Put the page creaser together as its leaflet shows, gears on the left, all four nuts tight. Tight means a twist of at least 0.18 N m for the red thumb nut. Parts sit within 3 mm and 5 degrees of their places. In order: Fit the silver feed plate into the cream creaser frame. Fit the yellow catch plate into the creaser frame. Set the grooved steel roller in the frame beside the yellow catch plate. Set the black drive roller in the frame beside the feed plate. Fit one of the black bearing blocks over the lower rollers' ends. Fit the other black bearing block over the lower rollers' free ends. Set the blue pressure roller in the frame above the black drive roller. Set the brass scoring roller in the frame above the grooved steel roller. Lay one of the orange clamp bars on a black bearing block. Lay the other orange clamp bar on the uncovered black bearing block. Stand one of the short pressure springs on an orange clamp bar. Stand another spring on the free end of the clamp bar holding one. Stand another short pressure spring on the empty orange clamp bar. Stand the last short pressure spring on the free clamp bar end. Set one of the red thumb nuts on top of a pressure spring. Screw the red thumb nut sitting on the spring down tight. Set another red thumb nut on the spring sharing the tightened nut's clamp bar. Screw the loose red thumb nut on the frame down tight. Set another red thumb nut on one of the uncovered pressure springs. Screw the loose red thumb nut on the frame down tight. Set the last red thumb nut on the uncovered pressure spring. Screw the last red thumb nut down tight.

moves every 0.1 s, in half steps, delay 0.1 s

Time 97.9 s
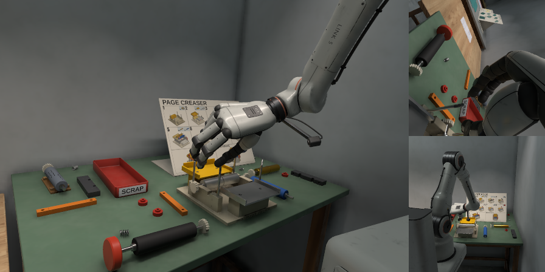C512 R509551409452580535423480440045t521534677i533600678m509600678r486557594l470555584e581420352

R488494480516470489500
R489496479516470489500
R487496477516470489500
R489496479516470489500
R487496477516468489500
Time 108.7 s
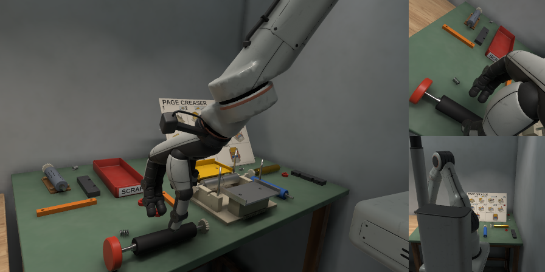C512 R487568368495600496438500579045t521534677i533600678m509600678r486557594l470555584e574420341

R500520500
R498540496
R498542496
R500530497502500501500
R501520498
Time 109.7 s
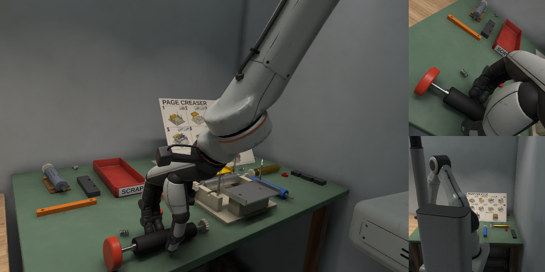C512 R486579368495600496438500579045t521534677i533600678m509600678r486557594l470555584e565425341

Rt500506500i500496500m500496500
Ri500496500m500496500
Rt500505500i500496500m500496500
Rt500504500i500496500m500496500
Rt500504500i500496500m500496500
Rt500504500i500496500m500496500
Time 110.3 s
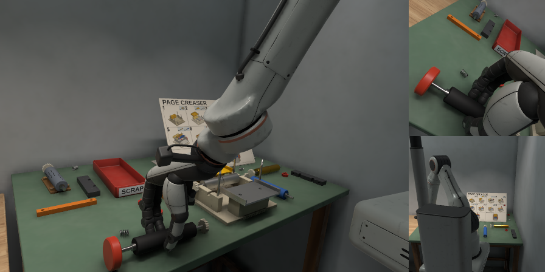C512 R486579368495600496438500579032t521541677i533594678m509594678r486557594l470555584e565425341

Rt500500499i501500500m500501500
Rt501514496i499494498m500494498r500501498l500500498
Rt503528491i498487496m499488495r500500496l500500496
Rt504537486i497481494m499482492r500500496l501501496
Rr500500496l501501496
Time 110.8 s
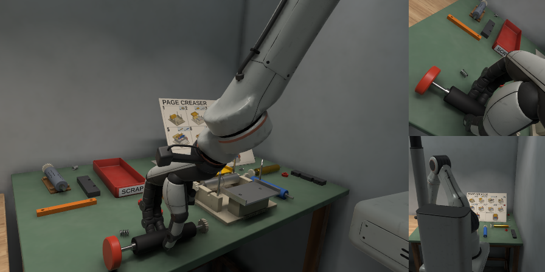C512 R486579368495600496438500579026t522544676i533592678m509592678r486557592l470555582e565425341

Ri498481494m499481492r500500496l501501496
Rr500500496
Rr499501496l500501497
R502496501r499501496l500501497
R502488501
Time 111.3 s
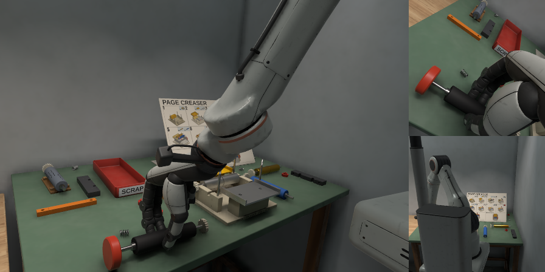C512 R486579368496600496438500579025t522545676i534592678m508592677r486557585l470557577e565425341

R502478501r500501497l500501497
R502464501
R502446501500502503500r500502498l500501498
R495424509504510508500
R488410516505518514500
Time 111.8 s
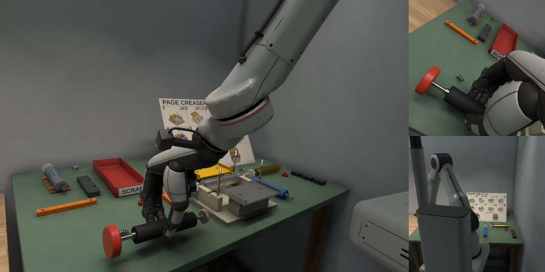C512 R486571368494600497439499579025t522545676i534592678m508592677r486558581l469559573e571421341

R482406519504524518500i497481494r499502499l500501500
R484410523502528520500
R486416527502530520500
R489420530504532518500
R494424531502532517500
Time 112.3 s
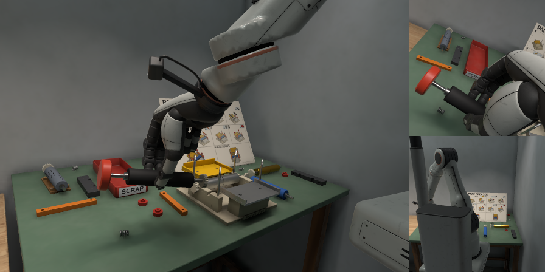C512 R481547374478597504460488591025t522545676i533592678m508592677r485561580l468560572e584415339

R498428532501532516500
R501436534501534516500
R503442535499534514500
R503446535497534513500
R507450536497534513500
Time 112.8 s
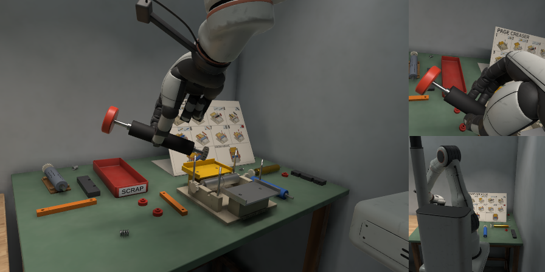C512 R479529384466593513492484598025t522545676i533592678m508592677r485561580l468560572e590412338

R510456536497534513500
R513460535496536512500
R515464537497536510500
R516468538495534509500
R517474536494534508500
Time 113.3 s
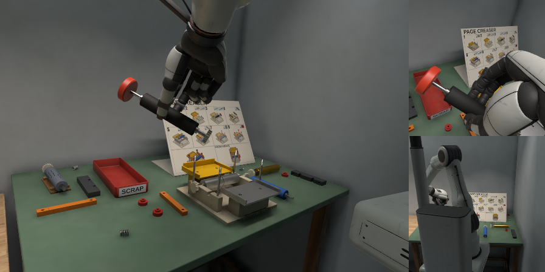C512 R482517394461590522527488596025t522545676i533592678m508592677r485561580l468560572e591412339

R519478535494534508500
R521482534494536508500
R523484533495536506500
R523488533494534505500
R523492533494534505500
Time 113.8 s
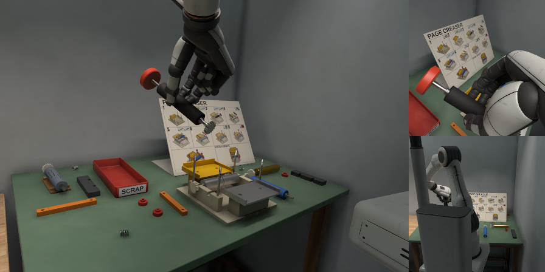C512 R487512405463588529558497582025t522545676i533592678m508592677r485561580l468560572e587414341

R525496532492536504500
R525498530492536504500
R526500528492534504500
R526504528492534504500t503535487i498480494m500482493
R526508528490534503500
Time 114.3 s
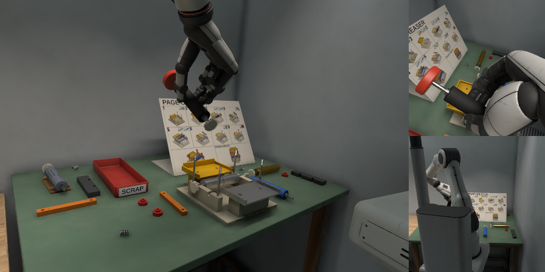C512 R493511413470589533581506558025t522545676i533592678m508592677r485561580l468560572e582416345

R528510527489534501500
R529512525490534500500
R530516523490534500500
R527518521490534500500
R528520519490534500500
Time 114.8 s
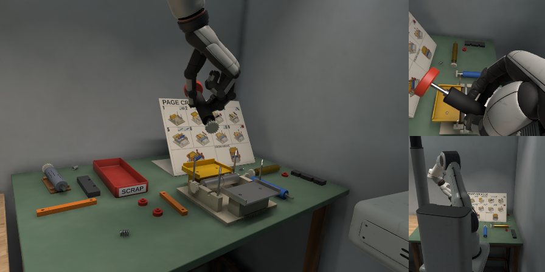C512 R501516421480592533596511527025t521545676i534591678m509592677r485561580l468560572e575420351

R529524518490534500500
R529524518488534499500
R529526515487534497500
R529530515488532499500
R529534512487532497500
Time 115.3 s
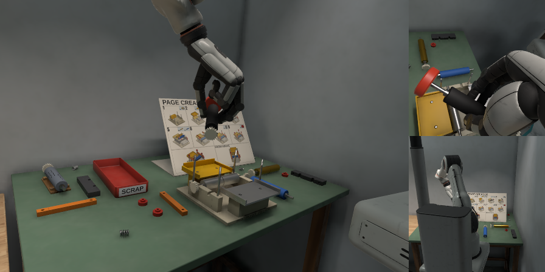C512 R509523425491596527599511493025t521545676i534591678m509592677r485561580l468560572e569426360

R527534511487532497500
R528538509485532496500
R529540508485532496500
R528542507486532495500
R528542504485532493500
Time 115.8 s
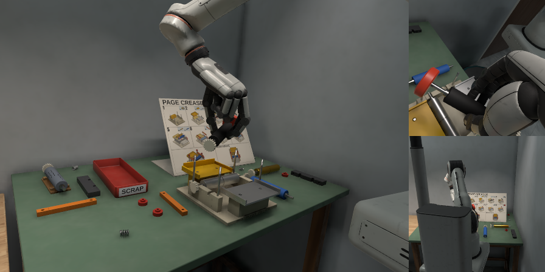C512 R517534428501599515592505461025t521545676i534591678m509592677r485561580l468560572e564435371

R526544502484530495500
R526546502484530495500
R527550498485530493500
R525552497483530492500t505536486
R524550496482530494500
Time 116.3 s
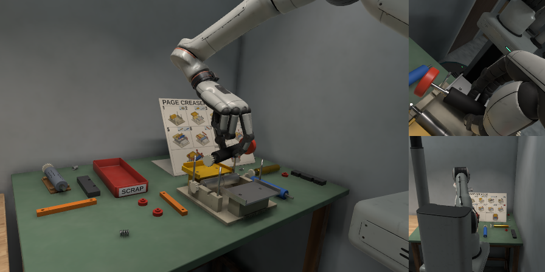C512 R525548427510599498576491435025t521545676i534591678m509592677r485561580l468560572e561447384

R524548496484526495500
R518544496490516497500
R510538497496510499500
R504520498498504499500
R503504500
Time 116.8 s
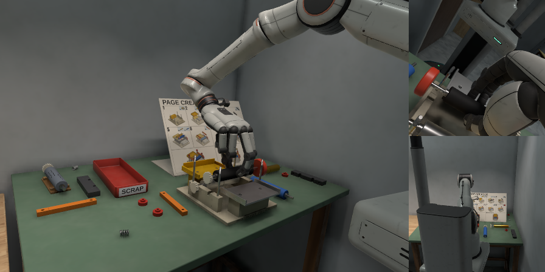C512 R529562426514598483560478423025t521545676i534591678m509591677r485561580l468560572e561458393

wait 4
R501496498
hold
hold
hold
R503498500
R503504500502502501500
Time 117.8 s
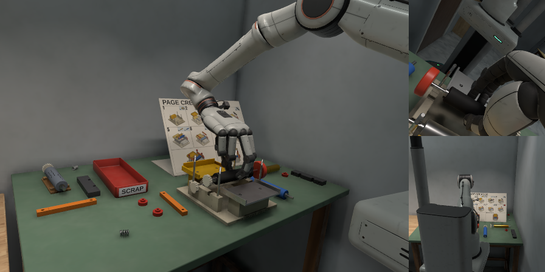C512 R529563426514598483560478423025t521545676i534591678m509591677r485561580l468560572e561459393

R503508502
R503506502500502500500
R503506502499502502500
R503506502500502503500
R503506502502502501500
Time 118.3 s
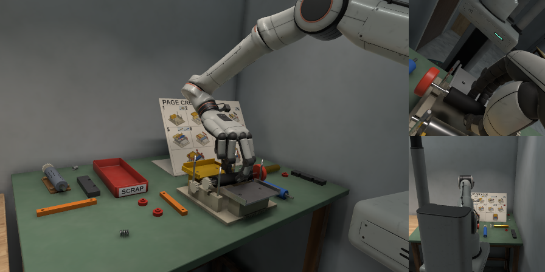C512 R529565426513598483559479422025t521545676i534591678m509591677r485561580l468560572e561460394

R502506501
R503508500502502501500
R503504500
R503502500500500500500
hold
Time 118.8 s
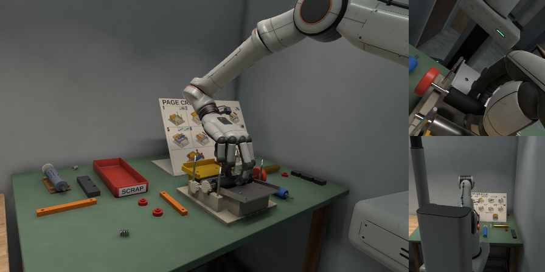C512 R529568427512598484558480421025t521545676i534591678m509591677r485561580l468560572e561461395

Rt506536486i497481493
hold
hold
R506498499500498500500
R506498499500496500500
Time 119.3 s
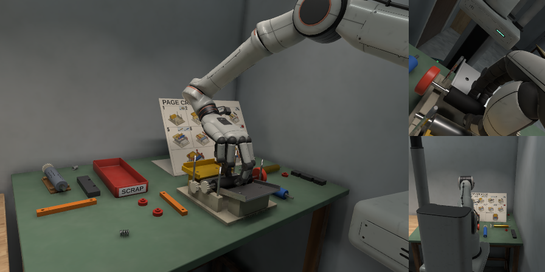C512 R529568427512598483558479421025t522544676i534591678m509591677r485561580l468560572e560462395

R503498500502496501500
hold
R503496500
hold
hold
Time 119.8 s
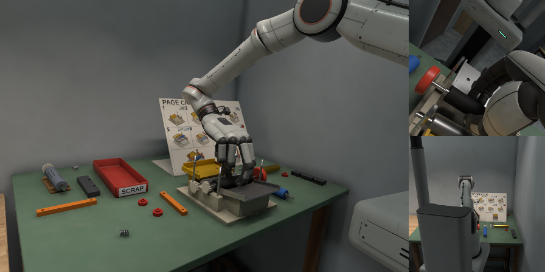C512 R529568427512598484560480422025t523544676i534591678m509591677r485561580l468560572e560461394

hold
R502498497500498500500
R502498497500494500500
hold
hold
hold
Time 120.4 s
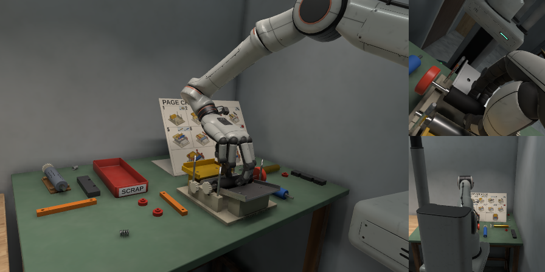C512 R529568427513598484562480424025t523544676i534591678m509591677r485561580l468560572e560461394

Rt502519494i498490497m499491496
Rt500499500i500499500m500499500
Ri500501500m500501500
Rt500499500i500502500m500502500
Ri500503500m500503500
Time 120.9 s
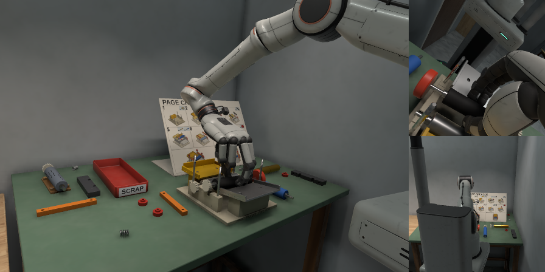C512 R529568427513598484562480424029t522541677i534591678m509592677r485561580l468560572e560461394

Rt500498500i500504500m500503500
Ri500505500m500503500
Ri500505500m500503500
hold
Rm500503501
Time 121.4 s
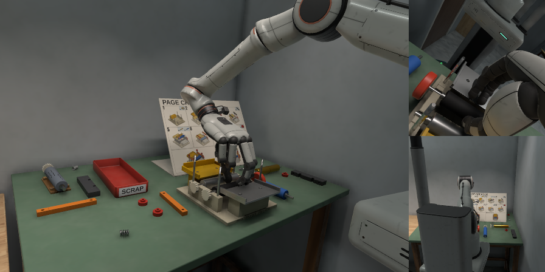C512 R529568427513598484562480424034t522540676i534596677m509595677r485561580l468560572e560461394

Ri501501501r501500500l499500500
hold
Ri500500501m501502501
Ri500499500
R503498500r499500500l501500500
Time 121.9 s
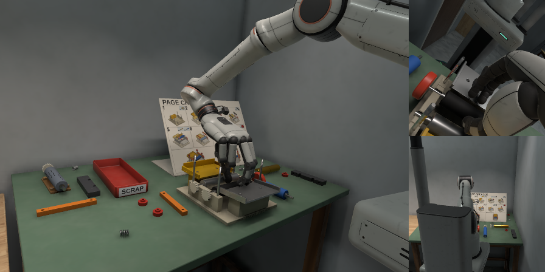C512 R529568427513598484562479424036t522540676i534597678m510597678r486561580l467560572e560461394

R503494500
R502486501m500499500
R502480501t500498500i500499500r500499502l501499502
R502476501i500498500m499498500r500498506l501498505
R502472501r500499505l502497507
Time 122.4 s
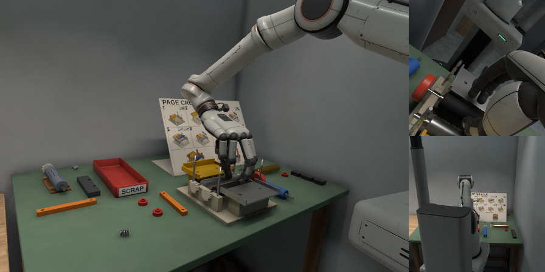C512 R529565427513598484562480424036t522539676i534597678m510597678r486560580l468559573e560460393

R506466502499496502500t499499500r500498509l501499504
R515458507499492502500l501498505
R524454508499486502500r500499506l501498504
R528456509497482500500i499501500r500500503l501498504
R533458510497480500500t500494500i499506500m500506500r500500502l501500503
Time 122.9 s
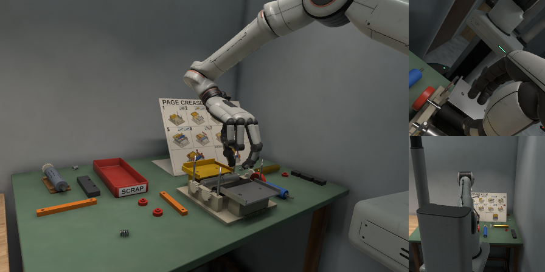C512 R533554429512598484568480429036t521537676i534595678m509595678r486557592l470555582e563454391

R536464513497480500500t500489500i500512500m500511500
R540468514498478499500t500484500i500516500m500516500
R541472512497478498500t500483500i500517500m500517500
R541474512496478499500t500482500i500517500m500517500
R542474515497476500500t500482500i500517500m500517500
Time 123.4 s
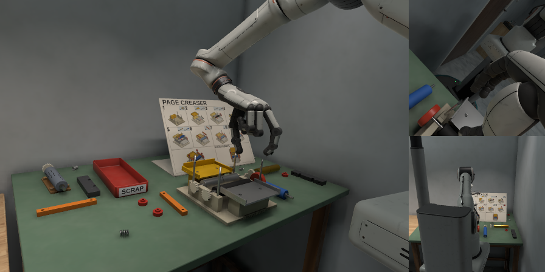C512 R542545432514598484581480445075t521519677i533615678m509615678r486557594l470555584e567445388

R542474515498476499500t500482500i500517500m500517500
R541478512498478499500t500483500i500517500m500517500
R541480512497478500500t501485500i500516500m500517500
R543482513496478499500t500486499i500513499m500515500
R542482515497476498500
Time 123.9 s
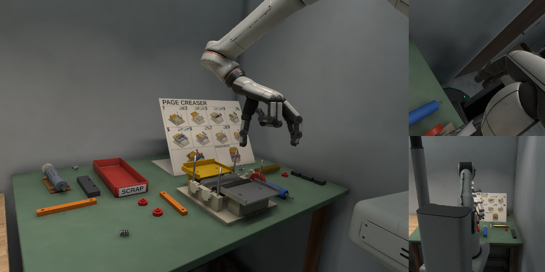C512 R553539436516598485591480465132t521490677i534645678m509643678r486557594l470555584e573437384

R542484515498476499500t500496499
R543484513498478499500
R543488513497478498500
R542490515498478499500
R542490515498476499500
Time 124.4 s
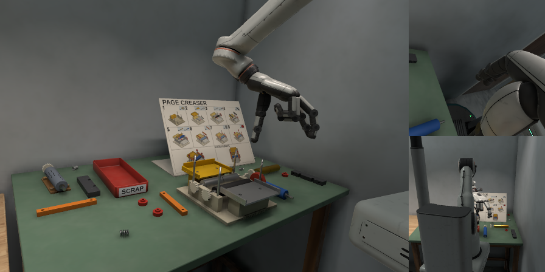C512 R564535440519597486597479487136t521484675i534648677m509649678r486557594l470555584e578431380

R541490512497476498500
R541492512497478498500
R542494515498478499500
R540494514498478499500
R541494512498478499500
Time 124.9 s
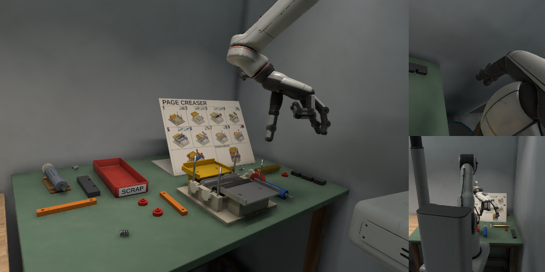C512 R576534445523597487597479509136t521484675i534648677m509649678r486557594l470555584e584425376

R541496512498478499500
R541498512498478499500
R540498514497478498500
R539498512497478498500
R539500512500478497500
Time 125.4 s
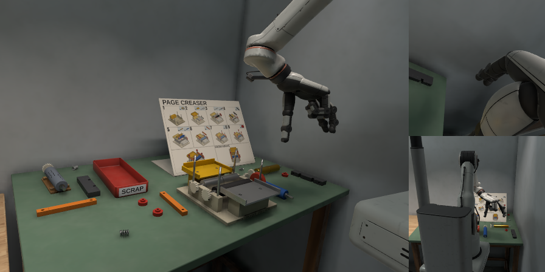C512 R587533448526596489593479531136t521484675i534648677m509649678r486557594l470555584e591420371

R540500511500478497500
R540500511498476499500
R537502511498478499500
R535502510500480497500
R533502510500480497500
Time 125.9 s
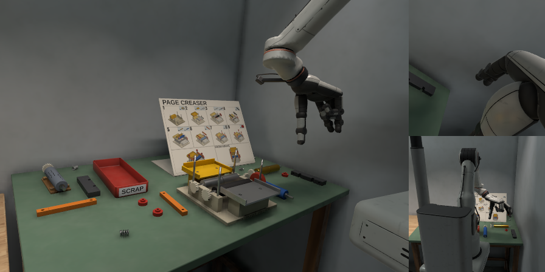C512 R596534452529595492585479549136t521484675i534648677m509649678r486557594l470555584e597416367

R528502509500482497500
R521500506501486498500
R518500504501490498500
R514500501500494500500
hold
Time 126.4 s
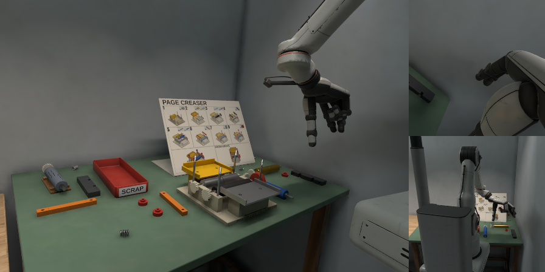C512 R603535454532595496575478562136t521484675i534648677m509649678r486557594l470555584e601414363

hold
R501500498501500498500
hold
hold
B501503500
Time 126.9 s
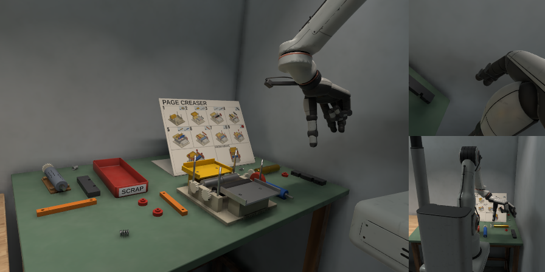C512 R604535454532595496575477562136t521484675i534648677m509649678r486557594l470555584e601414363

B506510500
R498498499 B512520500
B517531500
B522540501
B526546501
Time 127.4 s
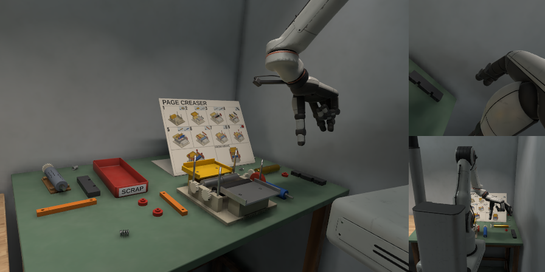C512 R592535455531595496575478562136t521484675i534648677m509649678r486557594l470555584e592414364

B529551500
B530554500
B531556501
B530554501
B529550500
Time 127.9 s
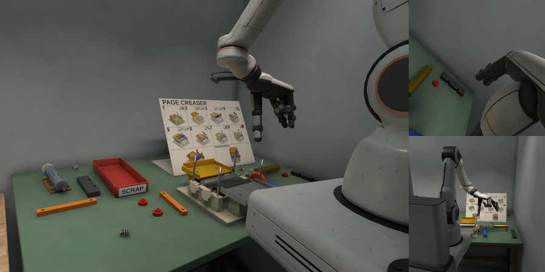C512 R558535457532595496575477563136t521484675i534648677m509649678r486557594l470555584e560414366

B525544500
B520537500
B515528500
B510517501
hold
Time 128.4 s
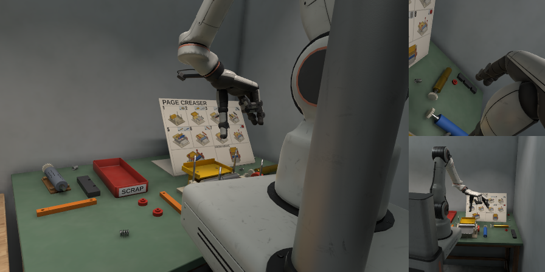C512 R534535459532595496575477563136t521484675i534648677m509649678r486557594l470555584e533414367

hold
hold
hold
hold
R510478500500496500500
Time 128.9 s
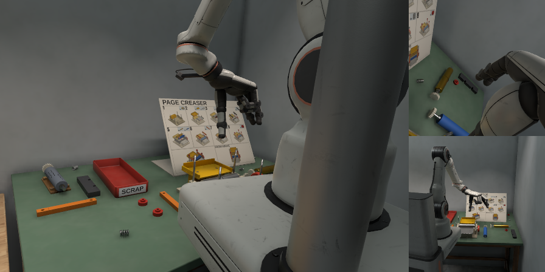C512 R534535459532595496575477563136t521484675i534648677m509649678r486557594l470555584e532414368

R520456503499490502500
R529432508498482503500
R537418511498478503500
R541410512499476502500
R546410513497474500500
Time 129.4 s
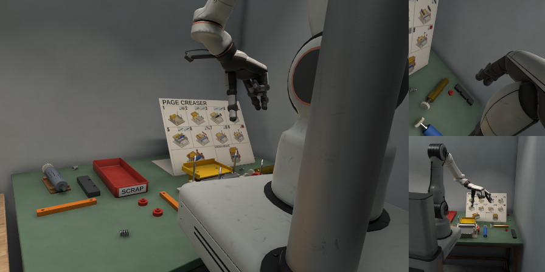C512 R540519461530595499565480573136t521484675i534648677m509649678r486557594l470555584e540410356

R552410515496470502500
R558414520496468502500
R561426520497466500500
R560440521497466500500
R561456520496466502500
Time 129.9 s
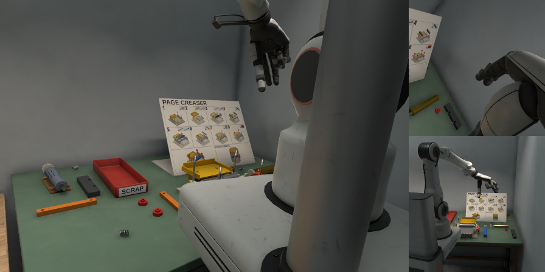C512 R555496467529596504539485591136t521484675i534648677m509649678r486557594l470555584e549408336

R560472521496466502500
R558488520499468502500
R555502520499470502500
R551514519499472502500
R546524516498476499500
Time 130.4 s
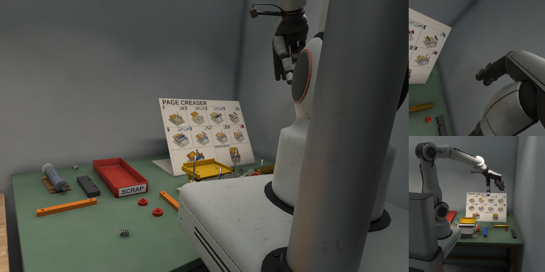C512 R571492472525596508509490599136t521484675i534648677m509649678r486557594l470555584e547409333

R545532514498476499500
R542542515497476500500
R542550515497478500500
R542554515499478502500
R539560515500478500500
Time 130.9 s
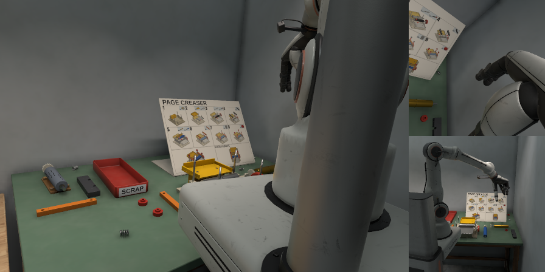C512 R583503477524597510487493599136t521484675i534648677m509649678r486557594l470555584e548408343

R539570515498476499500
R539582515498476499500
R539590515498478499500
R536594513498478499500
R534596511498478499500
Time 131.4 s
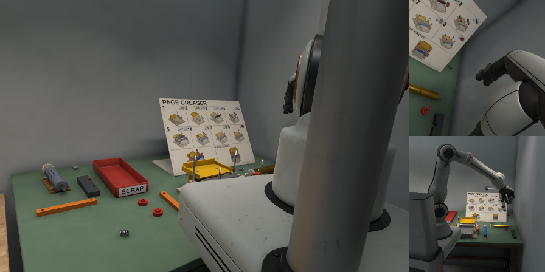C512 R595524481523597513465496594136t521484675i534648677m509649678r486557594l470555584e556411360

R531598509498480499500
R528600509498482499500
R525600510500482500500
R523600510500482500500
R524598508500484497500
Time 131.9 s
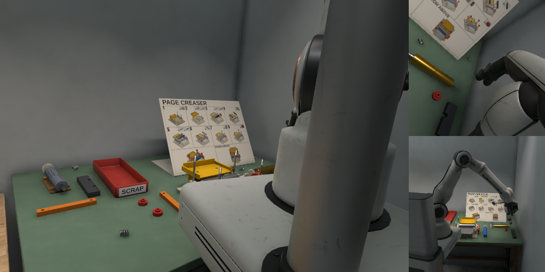C512 R603551484521597514449498586136t521484675i534648677m509649678r486557594l470555584e570420379

R521596506500484497500
R516580505501488498500
R510558503500492500500
R504534501500494500500
R498514499
